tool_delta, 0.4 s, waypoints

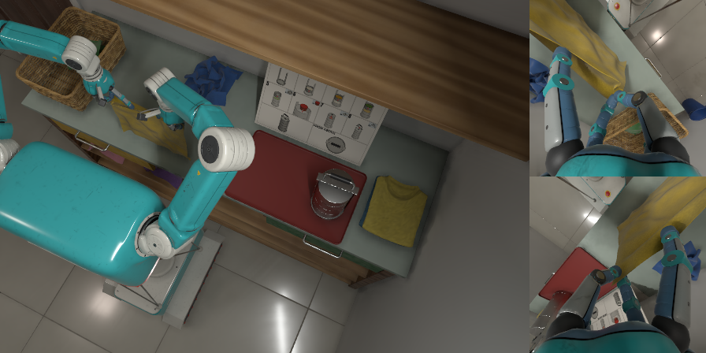R -259 1067 556, 1 100 0, 41 0 91, 0, tips 0 -3 124, 75 0 122, 0 4 127, -76 0 122. L -488 1070 653, -1 100 -1, -41 -1 -91, 0, tips 0 2 122, 79 0 121, 0 -6 123, -75 0 122. Base. Camera 1330, 0 94 34, 100 0 0

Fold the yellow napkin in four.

R499531529500500500500t500529476i500500500m500454459r501500500 L499468528501500502501t500476480i501500500m500536466r499500500
